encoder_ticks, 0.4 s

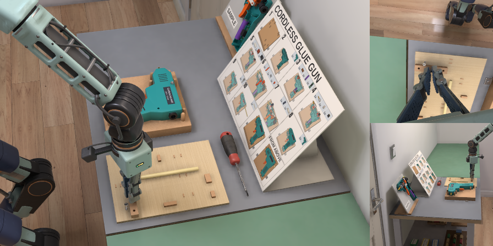R joints 52 31 17 103 -12 47 -50, 411 -305 865, 0 0 -100, -35 94 0, 7. Torso joints 293. Base. Camera 338 -1027 1880, 17 66 -73, 97 -23 3
2636,2403,2238,3225,1915,2581,1481,7,293,0,0,2048

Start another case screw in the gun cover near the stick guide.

2644,2366,2249,3208,1929,2633,1460,5,293,0,0,2048
